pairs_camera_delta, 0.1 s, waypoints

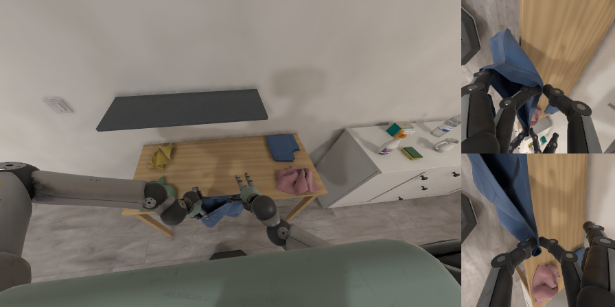R 56 187 707, -20 7 98, -5 -100 6, 0, tips 0 -10 146, 23 78 145, 0 6 148, -23 87 142. L -137 204 691, 14 12 98, -18 -97 15, 0, tips 0 16 145, 23 -77 146, 0 -1 145, -23 -87 142. Base. Head -6 52. Camera 879, 0 -61 -79

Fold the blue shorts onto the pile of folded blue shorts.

R: position x=+0 y=+32 z=+25 rotation rx=-2.6 ry=+0.8 rz=-0.5 thumb thumb_x=+0 thumb_y=+28 thumb_z=-18 index index_x=+0 index_y=+1 index_z=+0 middle middle_x=+0 middle_y=-42 middle_z=-31 ring ring_x=+0 ring_y=+1 ring_z=-2 | L: position x=+0 y=+32 z=+25 rotation rx=-2.5 ry=+0.3 rz=+0.4 thumb thumb_x=+0 thumb_y=-25 thumb_z=-13 index index_x=+0 index_y=-2 index_z=-1 middle middle_x=+0 middle_y=+32 middle_z=-24 ring ring_x=+0 ring_y=-2 ring_z=-2 | base forward=+0 left=+0 turn_left=+0.0 | head pan=+0.9 tilt=-0.8
